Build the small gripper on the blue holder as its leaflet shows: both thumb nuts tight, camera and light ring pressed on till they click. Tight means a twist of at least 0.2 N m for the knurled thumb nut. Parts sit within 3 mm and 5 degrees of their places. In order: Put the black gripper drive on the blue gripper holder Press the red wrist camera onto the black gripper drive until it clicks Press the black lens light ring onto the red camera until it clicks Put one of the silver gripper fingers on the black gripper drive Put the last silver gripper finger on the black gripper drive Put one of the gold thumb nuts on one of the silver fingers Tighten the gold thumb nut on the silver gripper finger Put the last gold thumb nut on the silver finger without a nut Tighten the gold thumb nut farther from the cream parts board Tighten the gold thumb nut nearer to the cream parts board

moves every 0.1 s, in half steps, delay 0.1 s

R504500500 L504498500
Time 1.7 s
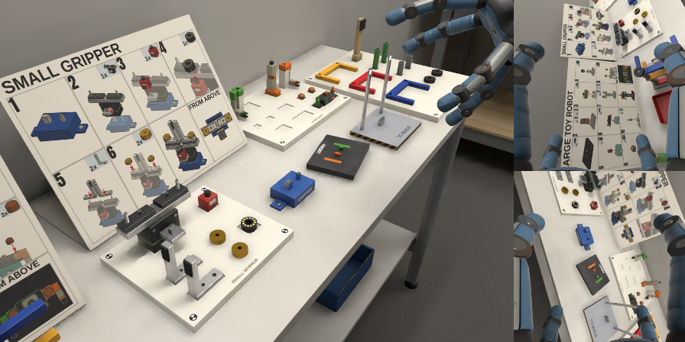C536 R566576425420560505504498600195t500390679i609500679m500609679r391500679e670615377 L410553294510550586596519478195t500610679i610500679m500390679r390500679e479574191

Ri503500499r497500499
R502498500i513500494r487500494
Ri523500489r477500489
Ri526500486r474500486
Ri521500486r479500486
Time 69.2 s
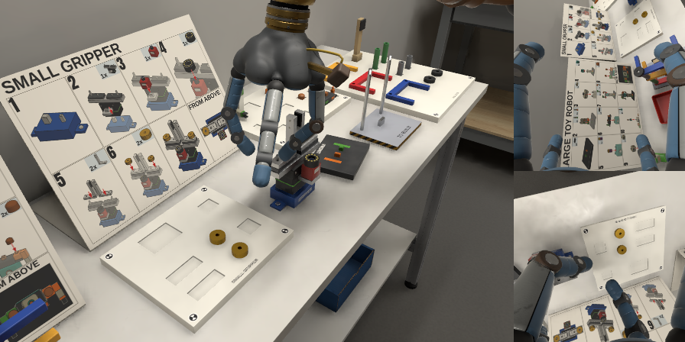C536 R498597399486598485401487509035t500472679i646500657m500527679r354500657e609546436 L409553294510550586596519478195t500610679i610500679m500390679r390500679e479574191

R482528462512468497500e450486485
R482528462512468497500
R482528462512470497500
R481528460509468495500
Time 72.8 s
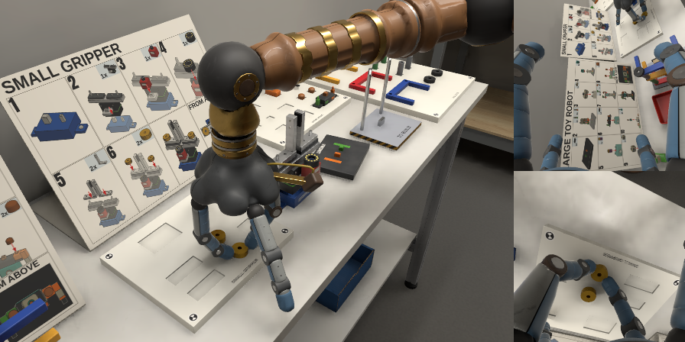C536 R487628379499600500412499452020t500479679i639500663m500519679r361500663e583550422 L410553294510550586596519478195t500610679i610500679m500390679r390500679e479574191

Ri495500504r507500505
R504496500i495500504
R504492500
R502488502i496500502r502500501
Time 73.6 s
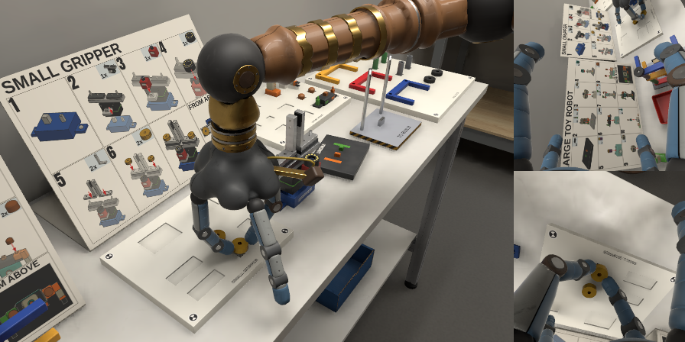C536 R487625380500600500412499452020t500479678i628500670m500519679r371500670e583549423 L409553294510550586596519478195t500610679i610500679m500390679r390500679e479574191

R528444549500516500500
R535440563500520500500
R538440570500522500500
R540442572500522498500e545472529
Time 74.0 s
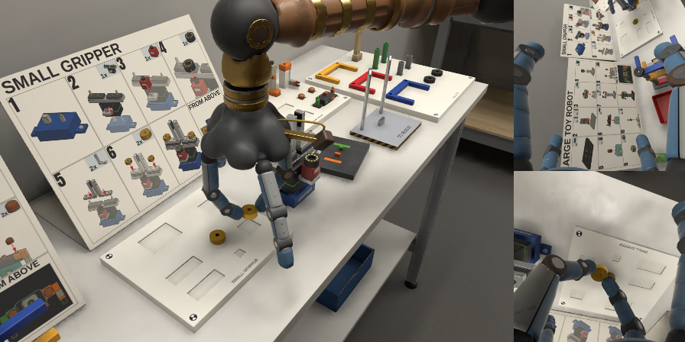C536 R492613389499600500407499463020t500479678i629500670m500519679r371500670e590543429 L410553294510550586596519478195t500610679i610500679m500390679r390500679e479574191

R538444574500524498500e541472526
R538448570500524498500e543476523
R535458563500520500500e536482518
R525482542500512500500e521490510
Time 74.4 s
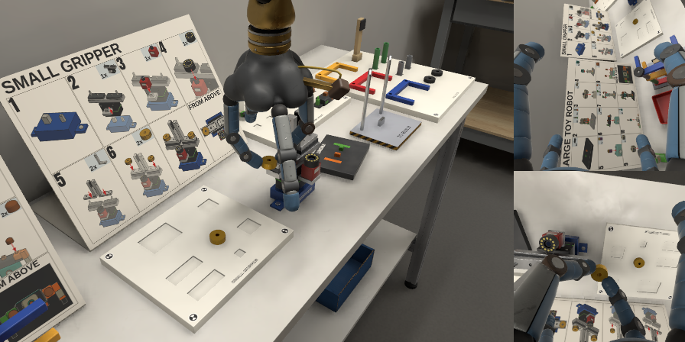C536 R500601405499600500402499480020t500479678i629500670m500519679r371500670e601538435 L410553294510550586596519478195t500610679i610500679m500390679r390500679e479574191

R512504521500506498500
R505508508
hold
hold
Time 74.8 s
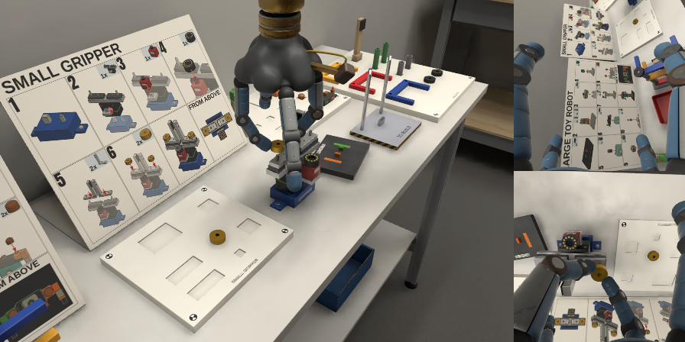C536 R504600412500600500401500486020t500479678i629500670m500519679r371500670e605537437 L410553294510550586596519478195t500610679i610500679m500390679r390500679e479574191

hold
R504504502
R502510502
R502510500
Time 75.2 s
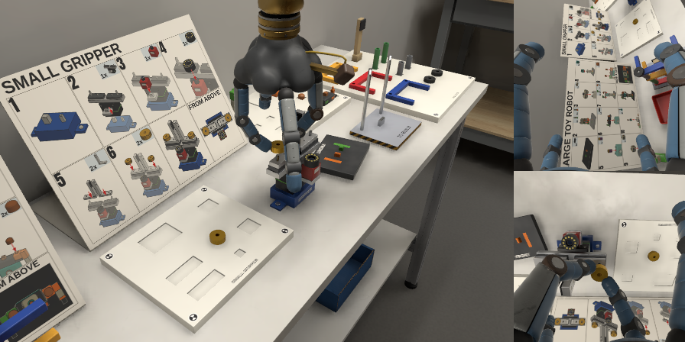C536 R504600412500600500401500486020t500479678i629500670m500519679r371500670e605537437 L410553294510550586596519478195t500610679i610500679m500390679r390500679e479574191

R502504500
R502502502
hold
R504500500
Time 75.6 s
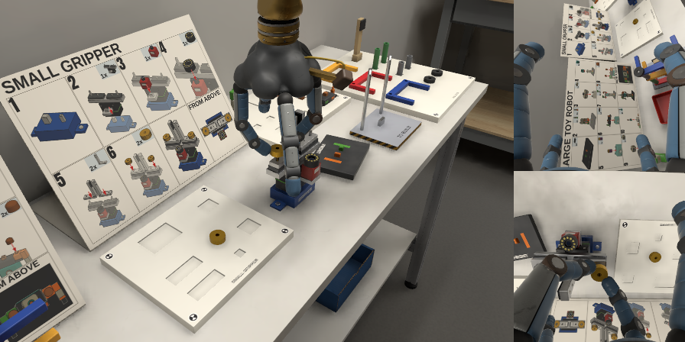C536 R503602412500600500401500486020t500479678i629500670m500519679r371500670e605538436 L409553294510550586596519478195t500610679i610500679m500390679r390500679e479574191

R504500498
hold
R504500500
R504500502
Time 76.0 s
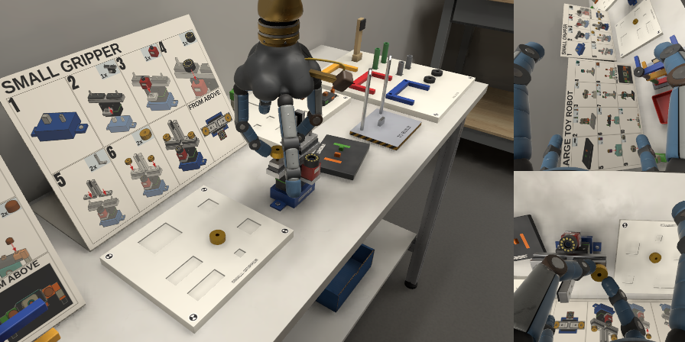C536 R503603411500600500401500486020t500479678i629500670m500519679r371500670e605538436 L410553294510550586596519478195t500610679i610500679m500390679r390500679e479574191

R504500504
R502504502
R502506500
hold
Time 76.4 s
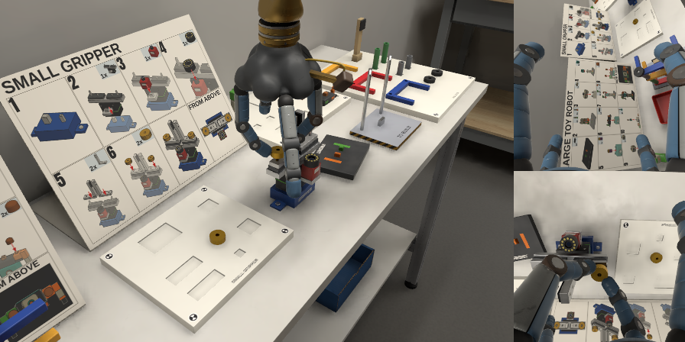C536 R503603412500600500401500486020t500479678i629500670m500519679r371500670e605539436 L410553294510550586596519478195t500610679i610500679m500390679r390500679e479574191

R504500500
hold
hold
R504500500500532502500
R502500500500566500500e496510496
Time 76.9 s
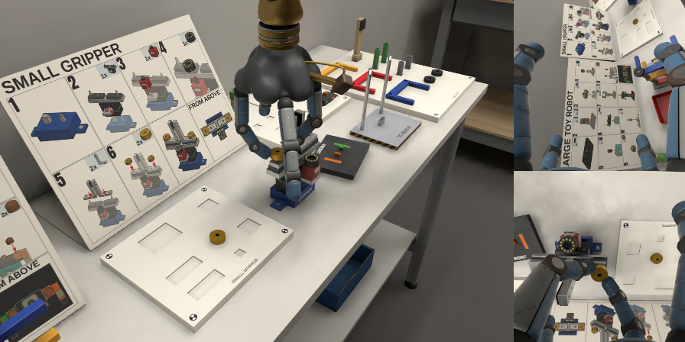C536 R503604412500600500401500490020t500479678i629500670m500519679r371500670e605539436 L409553294510550586596519478195t500610679i610500679m500390679r390500679e479574191

R502498500500574500500
R502498498500574500500t500504499i501500500m499495498r499500500
R504500498498574500500i502500499
R504500500500574500500e495514494
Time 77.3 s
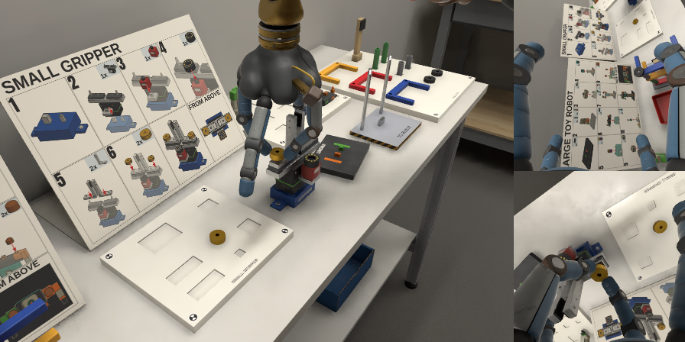C536 R503604412500600500411500546020t500479679i629500670m500519679r370500669e605542436 L410553294510550586596519478195t500610679i610500679m500390679r390500679e479574191

R502498500500574500500
R502498500500572500500r500500499
R502500500500574500500e495518492
R502500500500574500500
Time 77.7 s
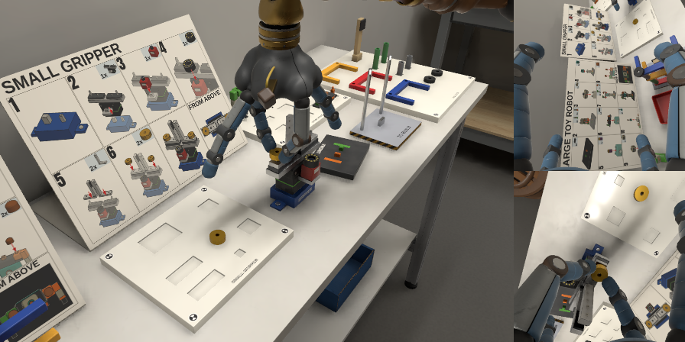C536 R504604412500600500451500587020t500479679i630500669m500519679r370500670e605546434 L410553294510550586596519478195t500610679i610500679m500390679r390500679e479574191

R502500500500574500500e495518492
R502500500500566500500t500503498i501500500m501496498r499500500
R502504500500530500500t500501500i501500500m500499500r500500501
R504508500500486502500t500499500i499500500m500501500r501500501
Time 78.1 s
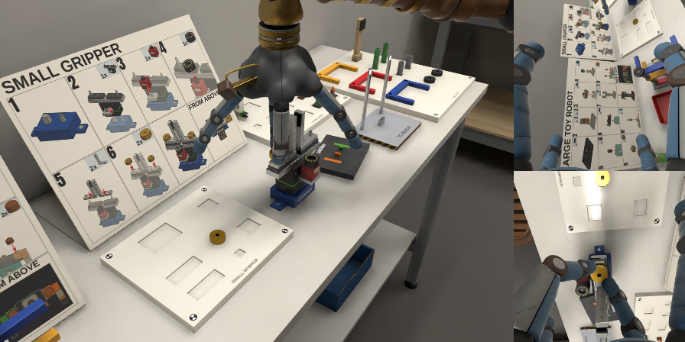C536 R504604412500600500500500600020t500479679i631500669m500519679r369500668e605550433 L410553294510550586596519478195t500610679i610500679m500390679r390500679e479574191

R504506500500446502500t500498500m500501500e503486506
R504500500500418500500t500498500m500502500r501500500
R504498500500408500500t500497500i501500500m500502499
R502498500500406502500t500496500m500504499e497476506
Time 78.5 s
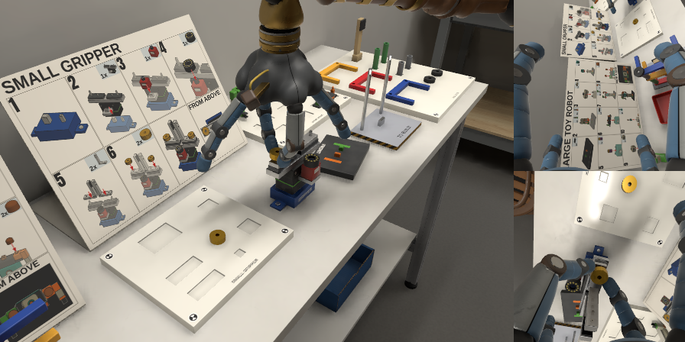C536 R504605412500600500455500589025t500477679i630500669m499522680r370500670e605548434 L410553294510550586596519478195t500610679i610500679m500390679r390500679e479574191

R502498500500406502500t500498500m501504499
R504498500500408500500i504500497r494500496e494476505
R504498500500408500500i509500493m500501501r490500493
R502498500500408500500t500503500i514500489m500498501r485500489
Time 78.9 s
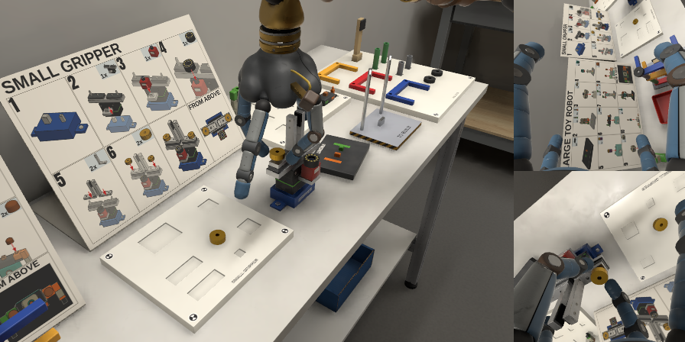C536 R504605411500600500407500536031t500475679i633500668m500526679r367500667e606543435 L410553294510550586596519478195t500610679i610500679m500390679r390500679e479574191

R502498500500408500500t500506500m500495500e494480503
R502498500500422502500m500494500
R504498502500488502500t500505500m500494500
R504498502500560500500t500503498i499500501m500496498r502500501e496508496
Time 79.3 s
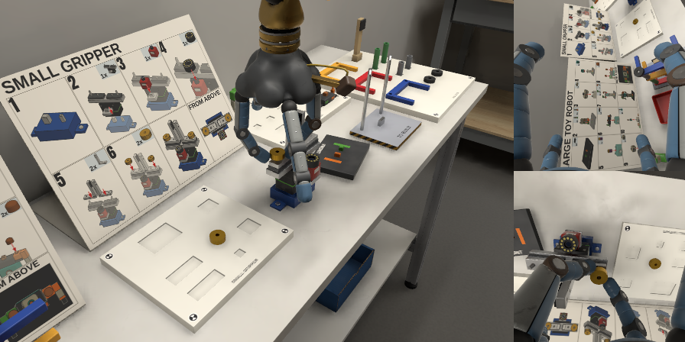C536 R504605411499600500402499478022t500479680i645500658m500521680r355500658e606539436 L409553294510550586596519478195t500610679i610500679m500390679r390500679e479574191

R502500500500590500500i495500505m500496497r507500505
R502500498500594500500t500505498i493500506m499493497r507500506
R502498498498592500500i492500506e493520493
R502498500498592500500i496500503r505500504
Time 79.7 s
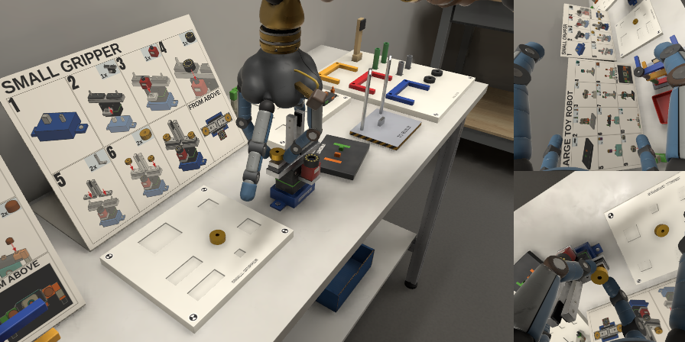C536 R504605412499600500410499543020t500480679i640500663m500520679r360500663e606543436 L410553294510550586596519478195t500610679i610500679m500390679r390500679e479574191

R504498500500592500500i495500503r507500505
R504498500500592500500i495500503e495520492
R502500500500592500500
R502500500500592500500t500504498i499500501m499495497r501500500e489522489
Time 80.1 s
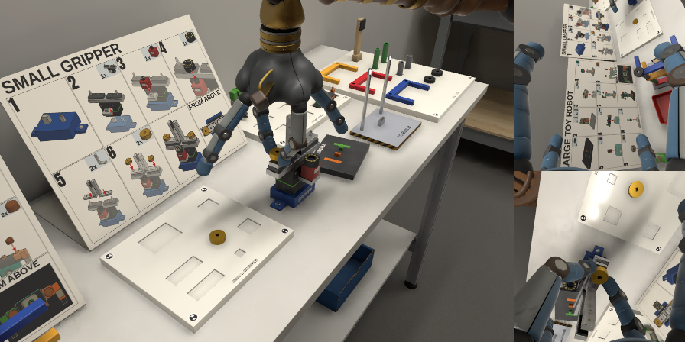C536 R504605412499600500461500592020t500480680i633500667m500520680r367500667e606547434 L410553294510550586596519478195t500610679i610500679m500390679r390500679e479574191

R502500500500578500500t500503498i501500500m500496498r499500500
R504500502500512500500t500501500m500499500
R502498502500442500500t500499500m501500500r500500501e494480505
R502498500500410500500t500498500i499500500m500501500r501500500
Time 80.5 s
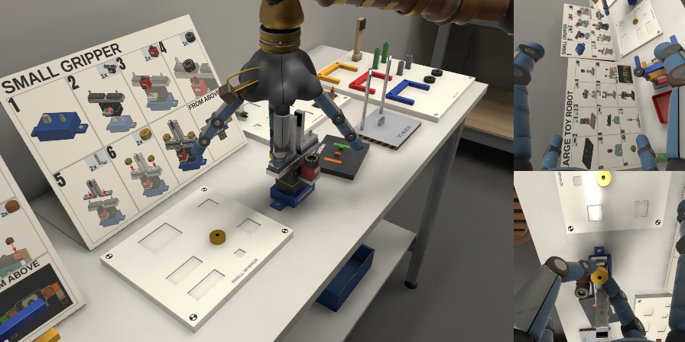C536 R504605411500600500489500599021t500480680i634500667m499521680r366500667e605551433 L409553294510550586596519478195t500610679i610500679m500390679r390500679e479574191

R504498500500406500500t500498500m501502500r501500500e499472508
R504498502500408502500t500498500m501502500r501500500
R504498502500408502500t500495499i503500498m501505499r495500496
R502498500500408500500t500496499i508500495m500503499r489500492e496478504
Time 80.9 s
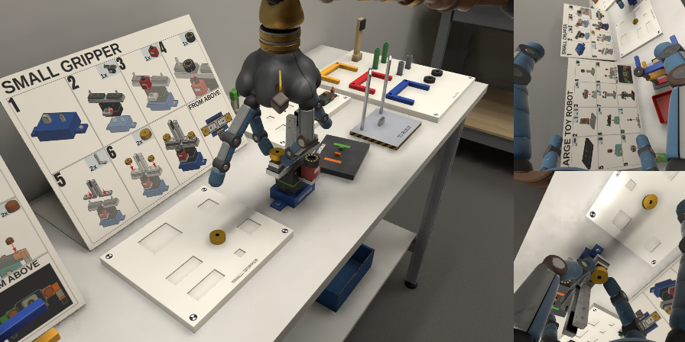C536 R504605412499600500426499567026t500477680i633500667m500523680r372500672e606545435 L409553294510550586596519478195t500610679i610500679m500390679r390500679e479574191

R502498500500408500500t500498499i509500493r488500491
R502498500500408500500t500506500i510500492m500494500r484500487
R504498500500408500500t500505500m500494500e494480503
R504498500500422500500t500506500m500494500r491500492
